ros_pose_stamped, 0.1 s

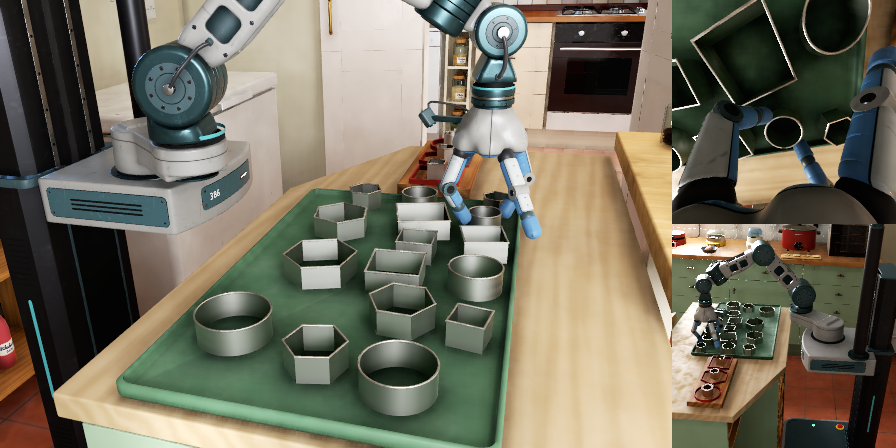R 619 5 42, 0 0 -100, 83 56 0, 47, tips 0 -34 157, 124 0 139, 0 32 157, -124 0 138. Base. Camera 673 -891 383, -29 88 -38, 95 30 -3
pose: {position: {x: 0.6193, y: 0.0055, z: 0.0424}, orientation: {x: 0.469, y: 0.883, z: 0.000, w: 0.001}}
gripper: {position: 0.0474}
thumb: {thumb_x: 0.0000, thumb_y: -0.0339, thumb_z: 0.1571}
index: {index_x: 0.1236, index_y: 0.0000, index_z: 0.1386}
middle: {middle_x: 0.0000, middle_y: 0.0324, middle_z: 0.1574}
ring: {ring_x: -0.1237, ring_y: 0.0000, ring_z: 0.1384}
base: {forward: 0.0000, left: 0.0000, turn_left: 0.000}

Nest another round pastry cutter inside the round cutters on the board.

pose: {position: {x: 0.6191, y: 0.0058, z: 0.0425}, orientation: {x: 0.469, y: 0.883, z: -0.001, w: 0.002}}
gripper: {position: 0.0306}
thumb: {thumb_x: 0.0000, thumb_y: -0.0262, thumb_z: 0.1542}
index: {index_x: 0.1164, index_y: 0.0000, index_z: 0.1447}
middle: {middle_x: 0.0000, middle_y: 0.0209, middle_z: 0.1529}
ring: {ring_x: -0.1165, ring_y: 0.0000, ring_z: 0.1446}
base: {forward: 0.0001, left: 0.0000, turn_left: 0.000}
